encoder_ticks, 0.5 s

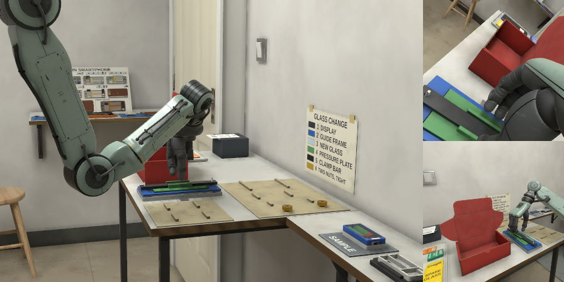R joints -17 13 113 37 -108 -55, 471 244 905, 1 0 -100, 1 100 0, 34, tips 20 30 148, 31 83 150, 9 83 150, -13 48 80. Torso joints 642. Camera 92 -1307 1288, 29 94 -18, 96 -29 1
1859,2191,3334,2470,814,1417,34,20,30,148,31,83,150,9,83,150,-13,48,80,642

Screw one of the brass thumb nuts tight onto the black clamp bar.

1859,2191,3333,2470,814,1417,76,20,-10,148,21,123,149,8,53,95,-13,48,80,642
